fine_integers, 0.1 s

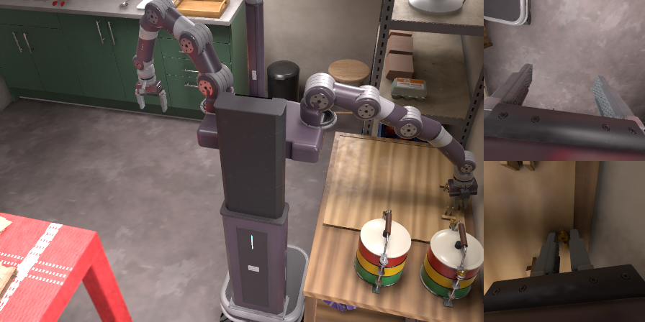R 111 -752 34, 3 -17 -99, 18 -97 17, 20. L 172 527 267, 0 0 -100, 0 100 0, 94. Base. Camera -1279 -341 1396, 71 24 -67, 27 -96 -5
11103,-75215,3381,29592,2739,224,2015,17249,52749,26696,0,-31408,9,9400,0,0,0

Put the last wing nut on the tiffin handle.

11019,-75034,3287,29583,2741,223,2015,17251,52745,26701,0,-31402,11,9400,4,1,0
